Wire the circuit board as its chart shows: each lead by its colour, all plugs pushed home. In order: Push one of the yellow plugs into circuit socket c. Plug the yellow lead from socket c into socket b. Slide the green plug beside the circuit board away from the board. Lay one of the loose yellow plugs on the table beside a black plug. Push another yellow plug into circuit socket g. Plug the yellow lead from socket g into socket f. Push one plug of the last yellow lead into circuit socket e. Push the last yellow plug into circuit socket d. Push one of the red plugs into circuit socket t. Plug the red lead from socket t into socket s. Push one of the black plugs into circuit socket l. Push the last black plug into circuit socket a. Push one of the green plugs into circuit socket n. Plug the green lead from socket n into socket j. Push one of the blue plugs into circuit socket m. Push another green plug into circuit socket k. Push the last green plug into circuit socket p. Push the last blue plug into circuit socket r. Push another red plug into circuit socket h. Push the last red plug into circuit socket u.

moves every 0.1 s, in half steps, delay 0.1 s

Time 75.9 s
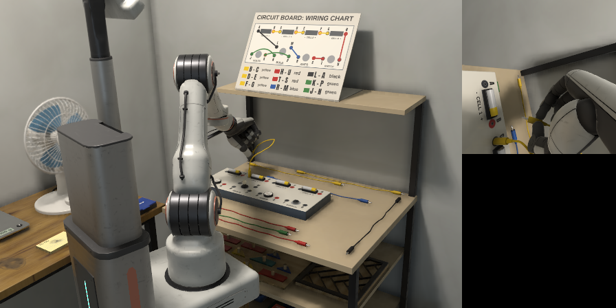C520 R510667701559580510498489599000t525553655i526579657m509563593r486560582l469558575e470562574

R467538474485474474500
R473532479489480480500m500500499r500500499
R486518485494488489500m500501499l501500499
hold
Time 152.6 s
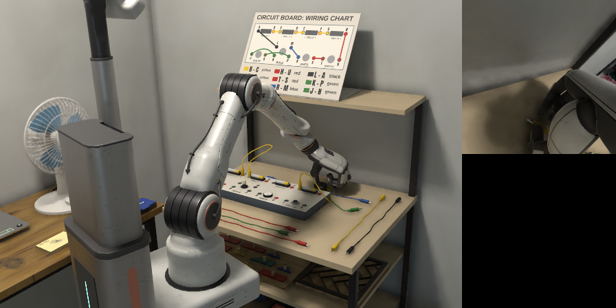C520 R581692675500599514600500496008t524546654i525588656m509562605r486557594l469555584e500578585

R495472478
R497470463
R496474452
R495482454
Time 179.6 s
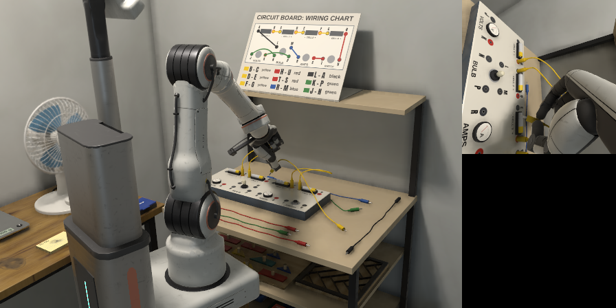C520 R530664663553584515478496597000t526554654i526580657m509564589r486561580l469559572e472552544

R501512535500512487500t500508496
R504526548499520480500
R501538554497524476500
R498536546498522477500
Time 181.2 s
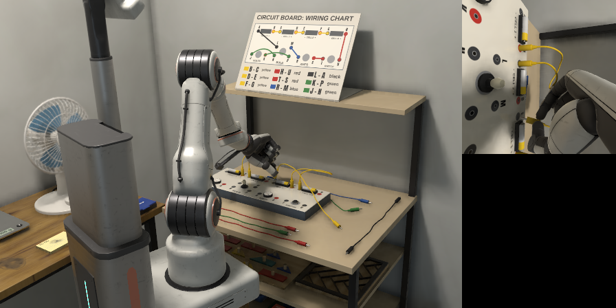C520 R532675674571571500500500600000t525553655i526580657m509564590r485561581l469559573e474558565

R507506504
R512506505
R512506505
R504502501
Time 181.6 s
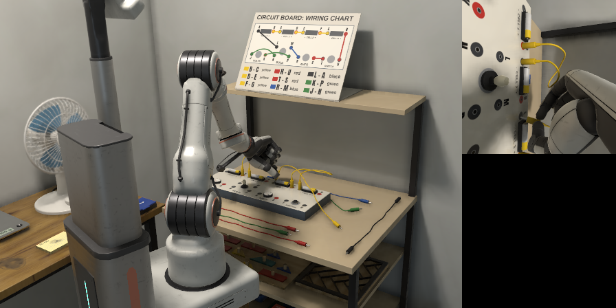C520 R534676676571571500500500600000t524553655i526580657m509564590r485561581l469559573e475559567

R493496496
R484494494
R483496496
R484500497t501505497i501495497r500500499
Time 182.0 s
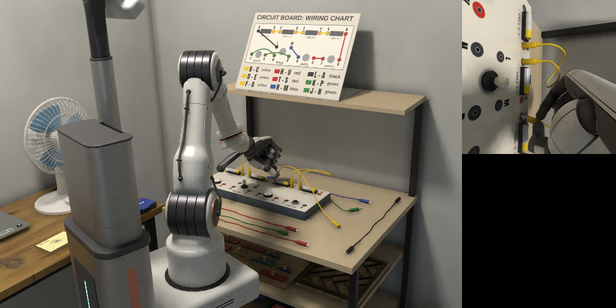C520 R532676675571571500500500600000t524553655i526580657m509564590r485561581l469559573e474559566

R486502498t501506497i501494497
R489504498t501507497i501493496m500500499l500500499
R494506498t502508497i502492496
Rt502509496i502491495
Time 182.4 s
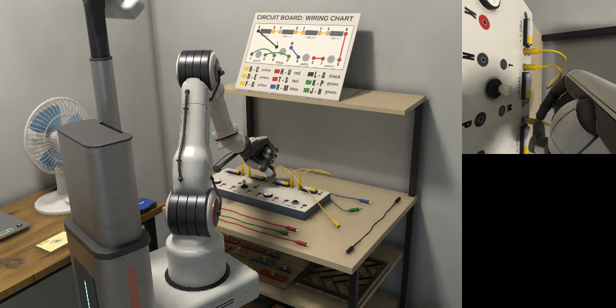C520 R530677675571571500500500600000t523553655i526579657m509564589r486561580l468559573e473559567

hold
hold
hold
R501504498t502512495i502489494m500500501
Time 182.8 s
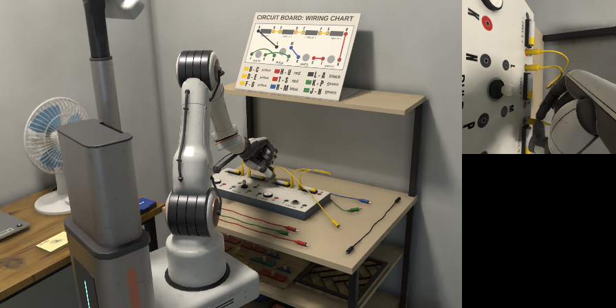C520 R530677675571571500500500600000t524553655i526579657m509564589r486561580l468559572e474559567

R501508498t503518491i503483490l501500501
Rt504521489i504480488
hold
R500500500t503515492i503486491m500500503r500499502l501499502
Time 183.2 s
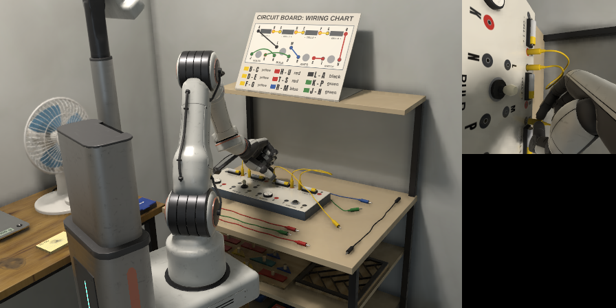C520 R530678675571571500500500600000t523554655i526580657m509564590r486561580l469559573e474559568

R501496498501500498500t502504497i501496496m500499505r501495505l501499504
R507492495511500499500t502497499i500503499m500498513r500497511l501497510
R511490496520500501500t501496500i499504500r500498510
R508492497521500500500t500495501i499505501
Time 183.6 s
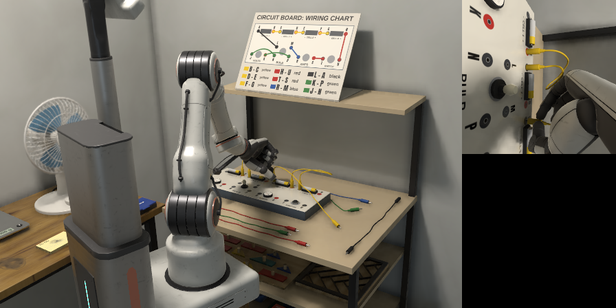C520 R531677675571570504500495600000t525552654i526581656m509562599r486557589l469556580e474559566

R504496495517500499500m499500503r500500503l500500502
R500498497510500501500t500499500i500501500m499500503r500500502l501500502
R500498497i500499500
Rt500501500
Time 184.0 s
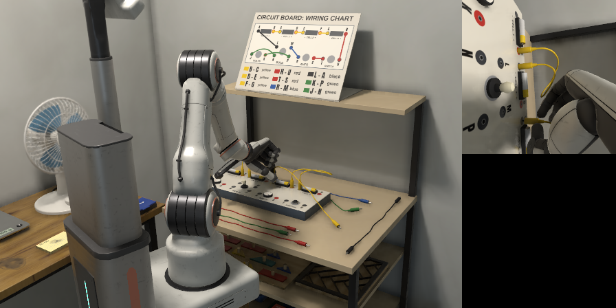C520 R531677676571570511500484599003t525549655i525585657m509561605r486557594l470556584e474558566

Rt500503500i500497500
Rt500505500i501494500
hold
Rt500504500i501494499
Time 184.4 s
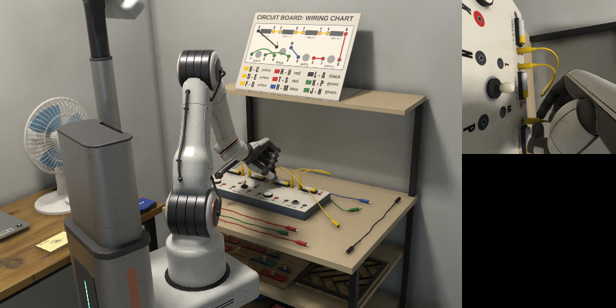C520 R531677675571570511500484599000t525552655i526581658m508561605r486557594l470556585e474558566

Rt500502498i500496497m500501499r500500499l500500499
Rt501510494i502489493m500500496r500500496l500500497
Rt502517490i503483489m500500495l501500496
Rt503519490i504482489m500500495r500500496l501501496
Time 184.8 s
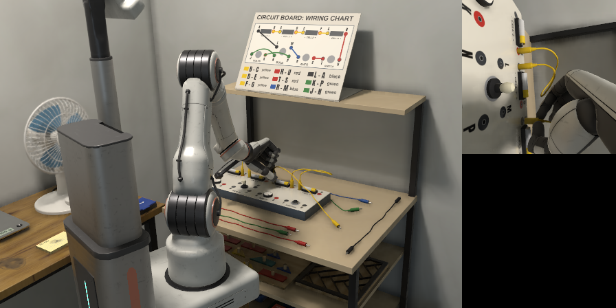C520 R531677675571570511500484599000t524553654i526579656m509562602r486557591l470556582e474558566

Rt503520490i504482490m500500495r500500496l501501496
R500504500t503520489m500500496r500500496
R500510500m500500496r500501496l500501497
R501514498m500500496r500501496l500501497
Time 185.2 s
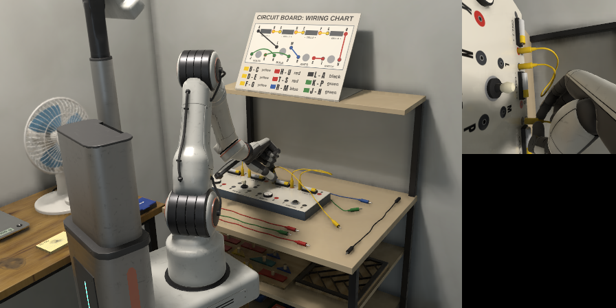C520 R531677676571570511500484599000t524553654i526578655m509562596r486557586l470557578e474559566

R501516498m500500496r500501496l500501497
R503518497i503483491m500500496r500501496l500501497
R503516497i504482490m500501496l500501497
R503518497r499502498
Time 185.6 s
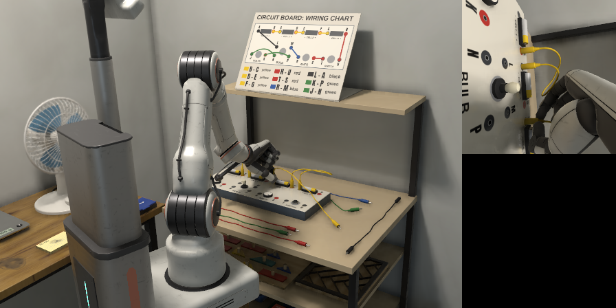C520 R531679676571570511500484599000t524553654i529578656m509562591r486558581l469559574e475559567

R501520498m500502498
hold
Rr500502499
hold
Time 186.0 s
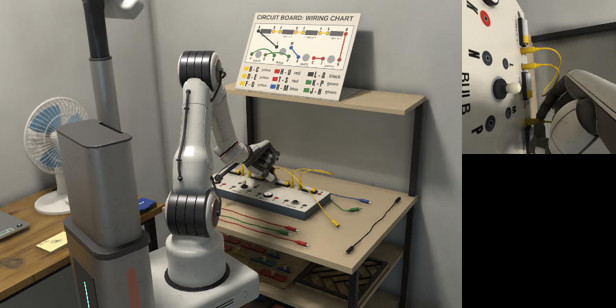C520 R531679676570570512500484599000t522552654i526578655m509564589r486561580l469559573e475559568

hold
R503508497t504518491i503484491m500500501r499500500
R503500497t503509496i501494497m500500503r500498505l501498505
R503498497t502497499i499505500m500498512r500497512l501497510
R500494497t501493501i495509501m500500511r500499508l500499507
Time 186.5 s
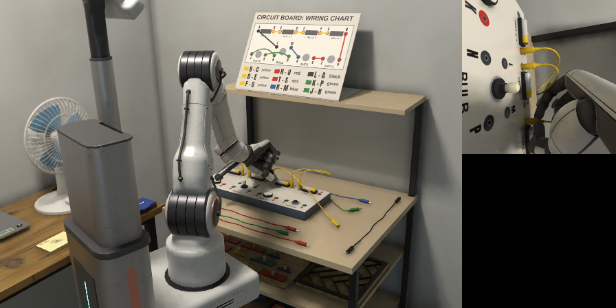C520 R531679676570570511500485599000t523552654i527579655m509563594r486559586l470557578e475559567

R494484498t502492501i498510502m500500509r500499503l500499503
R485472495501500498500i498506501m500498505r500500503l500500502
R480458493t500499500i499501500m500499505
R477454493m500500502r500500503l501500502
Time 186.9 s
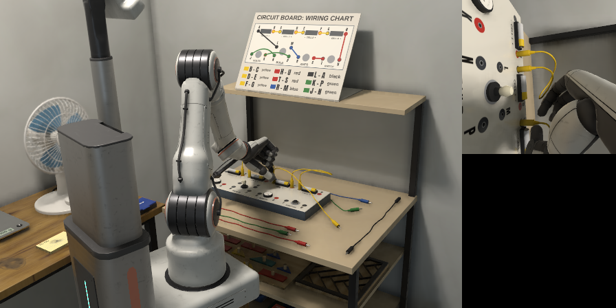C520 R529673675571569512500484599009t525545655i525588657m509561604r486558592l469556582e473557563

R483468496m500501501r500499502l501500502
hold
Rm500500501l500499501
hold
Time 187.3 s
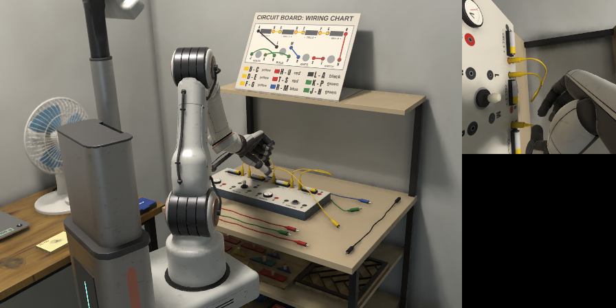C520 R526669675571570511500484599008t525546655i525588657m509562605r486557594l470556584e472556560

hold
hold
R503498497
hold
hold
R501498498
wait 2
R496482483493490505500
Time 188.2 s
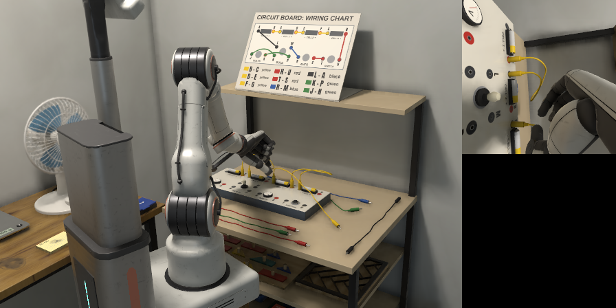C520 R527669675571570511500484599008t525546655i525588657m509562605r486557594l469555585e472556560

R490468465487478510500
R486460449484468513500
R486466443481464513500
R487472441481460513500
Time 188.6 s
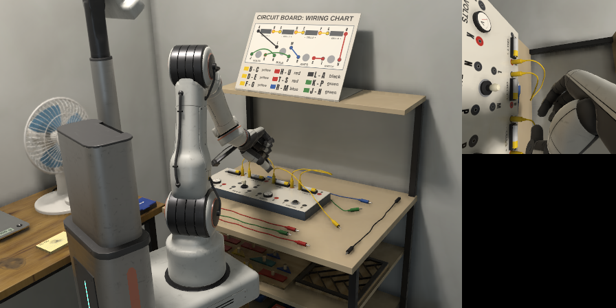C520 R524664667564575516483494598008t525546655i525588657m509562605r486557594l469555585e470552543

R493480441483460514500
R502490439483460514500
R511496438484458513500
R518500436485458511500
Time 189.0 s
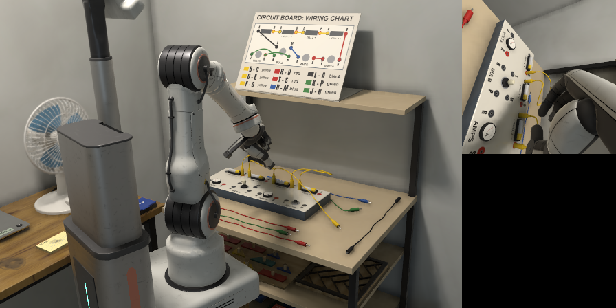C520 R522660655552582524454503589008t525546655i525588657m509562605r486557594l469555585e468551533

R524502436487456510500
R531506437488456508500
R538510438488454508500
R542512439491454508500
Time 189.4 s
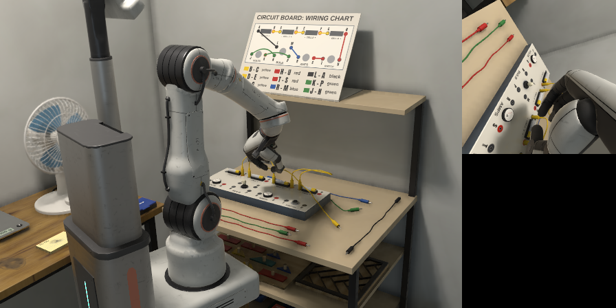C520 R527661642538586533427506568008t525546655i525588657m509562605r486557594l469555585e471551535

R546514437492454506500
R547516440492454503500
R547520443492454503500
R543526447493454505500
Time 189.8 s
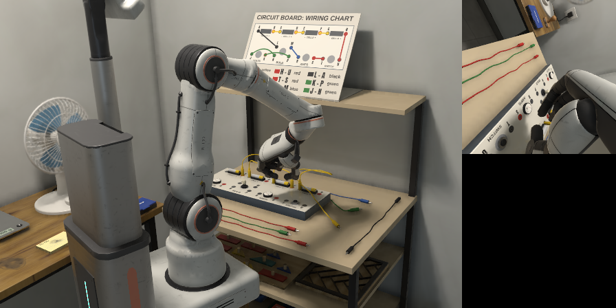C520 R535663630522589540408506538008t525546655i525588657m509562605r486557594l469555585e483553543

R540532453496454505500
R540540460496454505500
R537544466496454505500
R536546470497452503500
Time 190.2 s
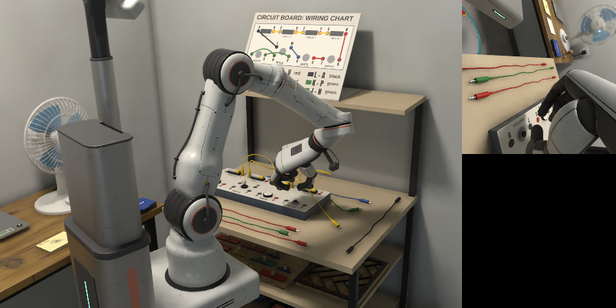C520 R543671620504590543400503503008t525546655i525588657m509562605r486557594l469555585e499560551

R536546476499454502500
R534542485499462502500
R529534494497472500500
R517518499497486500500
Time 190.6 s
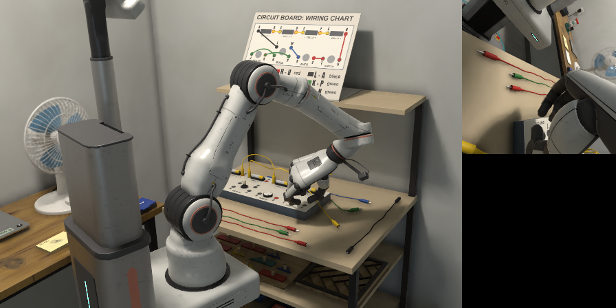C520 R550680616488590542404500472008t525546655i525588657m509562605r486557594l469555585e512569558

R506506500498496499500
hold
hold
hold
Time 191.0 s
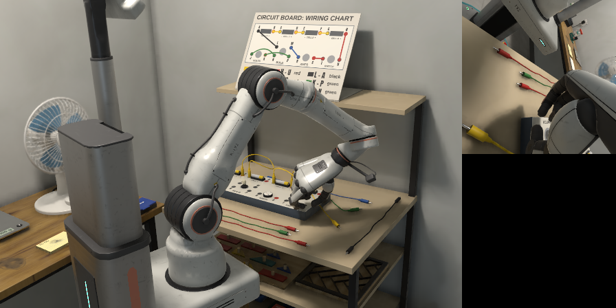C520 R551682616487590541405500469008t525546655i525588657m509562605r486557594l469555585e513569559

hold
R498498499
R497498500
hold
hold
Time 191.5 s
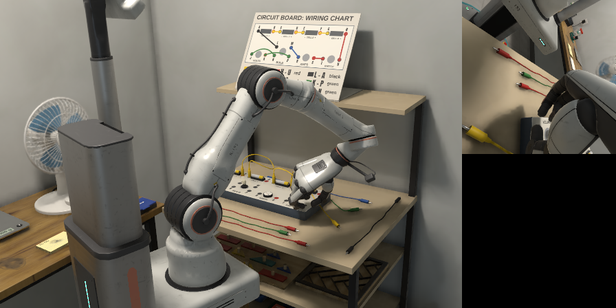C520 R551682616487590541405500469008t525546655i525588657m509562605r486557594l469555585e513569559

hold
R516480503494506500500
R530462508487516502500
R538466499482526508500
R542486488483530514500
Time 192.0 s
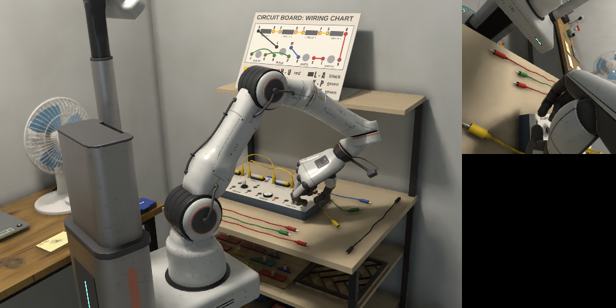C520 R555677617489593536403497477008t525546655i525588657m509562605r486557594l469555585e515571559

R550524491480526514500
R555556497472520511500
R539562504463506503500
R519546508457492495500
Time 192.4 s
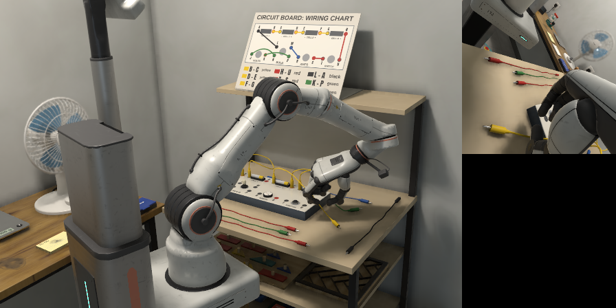C520 R566685615484597516401485495008t525546655i525588657m509562605r486557594l469555584e527584565

R505524510454484486500
R497508503456480483500
R494500500458478482500
R496498499457478479500
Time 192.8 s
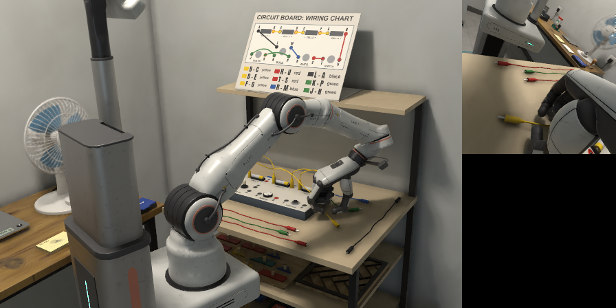C520 R567688614492599486401490487008t524546655i525588657m509562605r486557594l469555584e526593577

R496492502459478478500
R499484504463480479500
R499488504476488485500
R499494502
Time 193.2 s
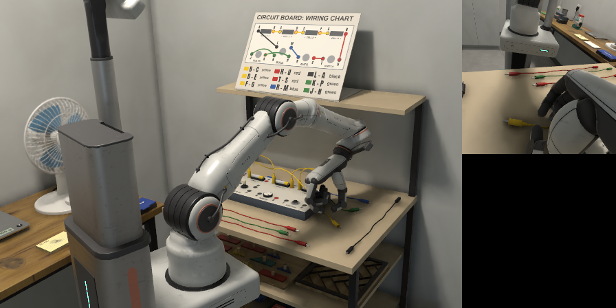C520 R568686614510591459403499474008t524546655i525588657m509562605r486557594l469555584e522597585

hold
hold
R504506477500496500500
R508514457500494500500
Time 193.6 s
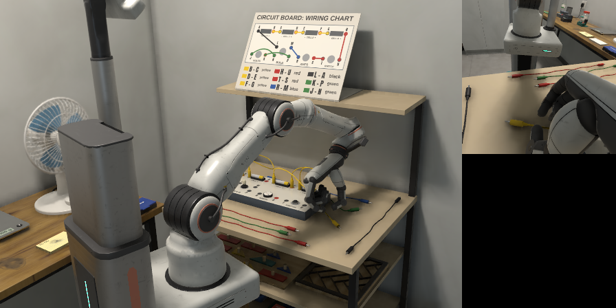C520 R568686613512590458404500474008t524546655i525588657m509562605r486557594l469555584e522596585

R511520454
R509522462500496500500
R505526475500496500500
R502534483
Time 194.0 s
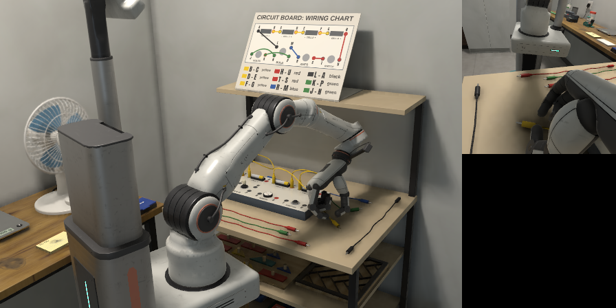C520 R570689606512591460405500470008t524546655i525588657m509562605r486557594l469555584e522593582

R499536489l501501501
R495524496
R493514502l500501502
Rt500502500i500497500
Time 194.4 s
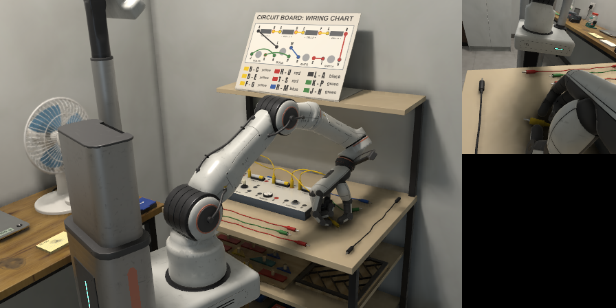C520 R571693604511592462404499470008t524546655i525588657m509562605r486557594l471555584e524594581

Rt500505500i501495500l499501501
Ri501495500
Ri501495500
Rt500502500i500495500
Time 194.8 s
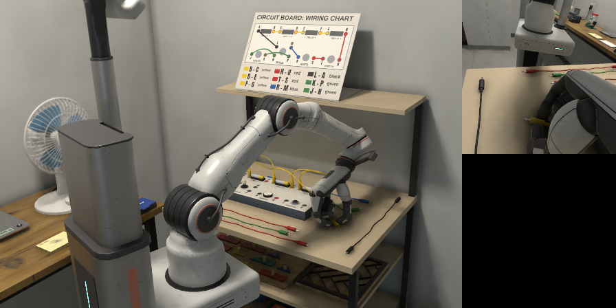C520 R571694604510592462405499470001t525550655i526583657m509562605r486557594l470555584e524594581

Rt500502500i500495500
Rt500498500i500499500
Rt500502499i501496498m500500499r500500499l499500500
Rt500506498i501494497m500500495r500500496l500501497
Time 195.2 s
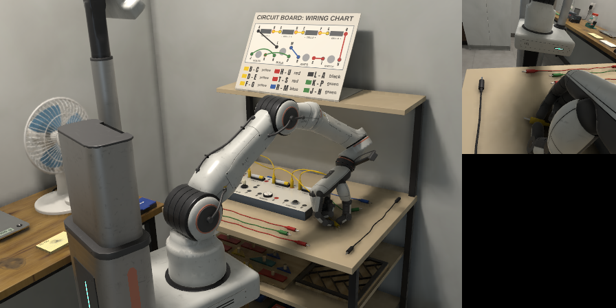C520 R571694604510592462404499470000t525550655i526580657m509562605r486557594l470555583e524594581

Rt500508497i501492496r500500496l500501496
Rm500500495r500500496l501501496
Rt500508497m500500496r500500496l500501497
Rm500500496r500500496l500501497
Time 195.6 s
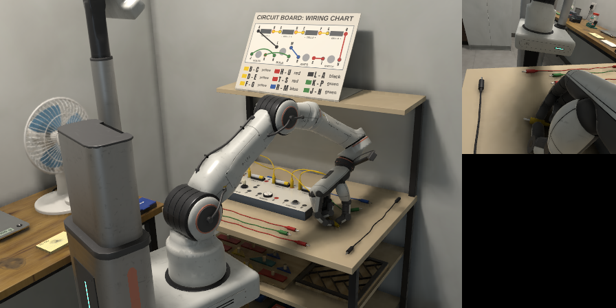C520 R571694604511592462405499470000t525551654i526578656m509562600r486557588l471556578e524594581

Rm500500496r500501496l500501497
Rm500500496r499501496l500501497
R493502502m500500496r499501496
R493496502m500500496r499501497l499501498
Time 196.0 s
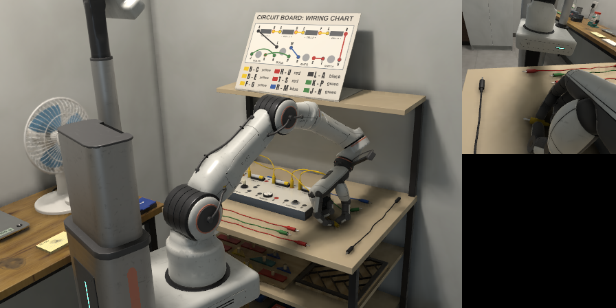C520 R571694604512591461405500469000t524552654i526578656m510562594r486557583l470558574e523594582

R495488503t501507497i501493497m500501496r500502498l499501499
R495482503
R497476500t501508497m500502498r500502499l500501500
R500476497t501505498i501495498r499502498
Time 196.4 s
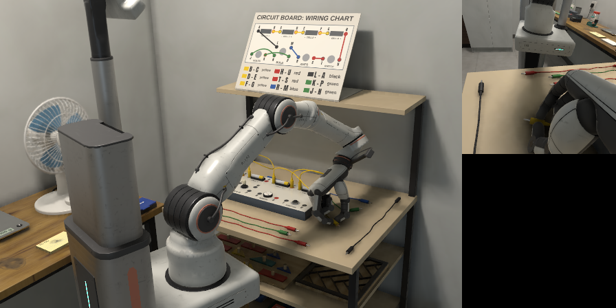C520 R570691604513590459405500470000t524552654i526578657m510563590r486559581l469559573e522593582

R501474498t501503499i501497499r499502499
R500476500m500499502r499501500l501500501
R498484499r500500502l501499502
Rm500499502
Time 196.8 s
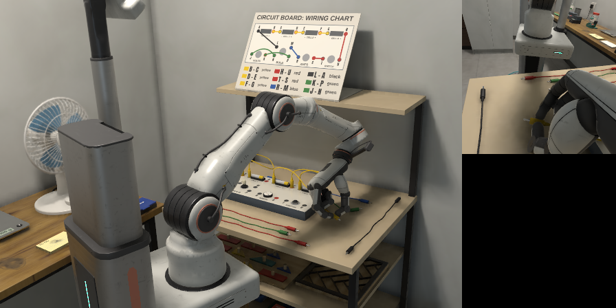C520 R571686604513590459405500470000t524551655i527578657m510563591r485561581l469559573e521591581

hold
hold
R495504496513514506500t500504498i500496498
R491510495529526512500r500500499
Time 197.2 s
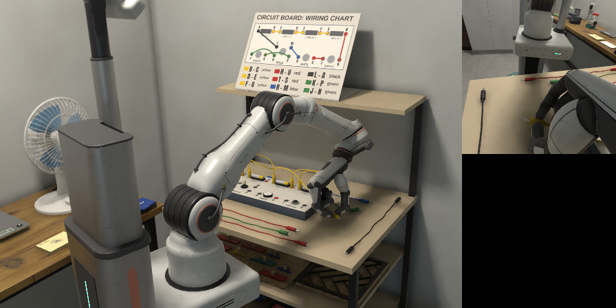C520 R570687604510592461404500473000t524551655i526578657m510563591r486560582l469558574e522591580

R490510494535530514500t501506497i501495497m500500499l500500499
R485506495537530516500i501494497r500501498l500501499
R482494500536532513500t501507497i501493497m500501498l500501499
R479478503538532511500t501508496i501493496l500501499
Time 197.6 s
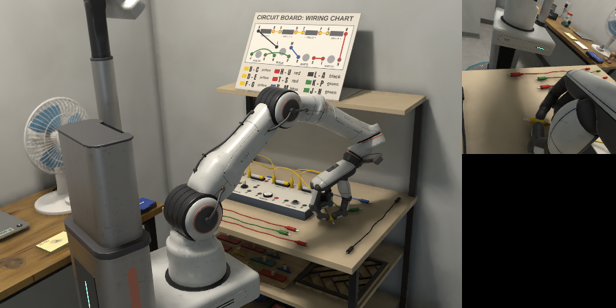C520 R566688605495599485400494495000t524551655i526578657m510563590r486561580l469559573e524584570

R471454509538532509500t501509496i502492496
R463432516536532504500r499500499
R450418518533534499500
R443418520528534495500
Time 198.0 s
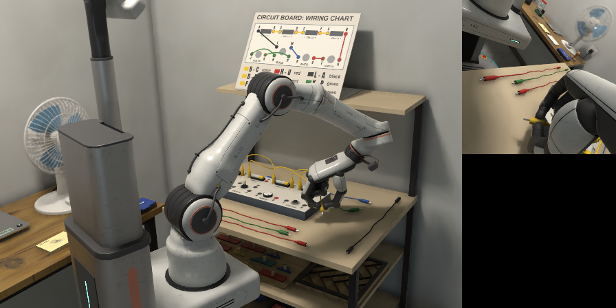C520 R557674611494599516402491520000t524552654i527578657m510564589r485561580l468560572e515570557

R434432533522536490500
R426450552518540489500
R421472564513540488500
R422484573512540486500
